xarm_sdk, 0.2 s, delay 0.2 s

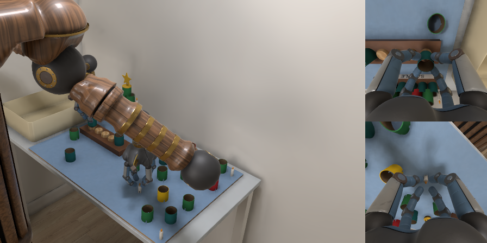R 425 -183 71, 0 0 -100, 20 98 0, 27, tips 0 -24 179, 23 0 179, 0 23 179, -24 0 179. L 577 308 108, 0 0 -100, -70 71 0, 41, tips 0 30 178, 31 0 178, 0 -31 178, -30 0 178. Base. Camera -380 -985 1021, 69 52 -50, 63 -77 7
right.set_servo_cartesian([425.4, -183.4, 71.3, -179.9, 0.0, 168.2])
right.set_gripper_position(119)
right.move_thumb(0.0, -23.6, 178.7)
right.move_index(23.5, -0.2, 178.6)
right.move_middle(0.0, 23.4, 178.7)
right.move_ring(-23.5, -0.1, 178.6)
left.set_servo_cartesian([576.8, 307.6, 107.9, -180.0, 0.0, -135.4])
left.set_gripper_position(180)
left.move_thumb(0.0, 30.2, 177.8)
left.move_index(31.0, -0.1, 177.7)
left.move_middle(0.0, -30.7, 177.6)
left.move_ring(-29.6, 0.1, 177.9)
base.move(0.0, 0.0, 0.0)

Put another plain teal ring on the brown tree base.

right.set_servo_cartesian([425.1, -182.8, 46.3, -180.0, 0.0, 168.3])
right.set_gripper_position(63)
right.move_thumb(0.0, -15.7, 178.7)
right.move_index(15.5, -0.2, 178.6)
right.move_middle(0.0, 15.4, 178.7)
right.move_ring(-15.5, 0.0, 178.6)
left.set_servo_cartesian([577.4, 307.4, 91.0, -179.9, 0.0, -135.4])
left.set_gripper_position(166)
left.move_thumb(0.0, 29.2, 176.9)
left.move_index(29.8, 0.0, 176.8)
left.move_middle(1.0, -29.7, 176.6)
left.move_ring(-28.9, 0.1, 177.3)
base.move(0.0, -0.1, 0.0)
